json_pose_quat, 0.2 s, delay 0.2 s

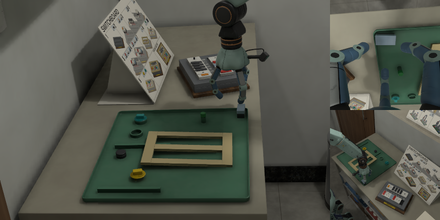R 328 -144 73, -1 0 -100, 56 83 -1, 66, tips 0 -41 147, 35 20 146, -35 20 147. Base. Camera 293 1327 770, 15 -88 -45, -99 -12 -9
{"arm": {"position": [0.328, -0.144, 0.073], "rotation": [0.005, -0.292, -0.956, 0.003], "gripper": 0.066, "thumb": [0.000, -0.041, 0.147], "index": [0.035, 0.020, 0.146], "middle": [-0.035, 0.020, 0.147]}, "base": [0.000, 0.000, 0.000]}

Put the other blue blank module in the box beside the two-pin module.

{"arm": {"position": [0.328, -0.143, 0.067], "rotation": [0.007, -0.289, -0.957, -0.001], "thumb": [0.000, -0.042, 0.147], "index": [0.036, 0.020, 0.147]}}
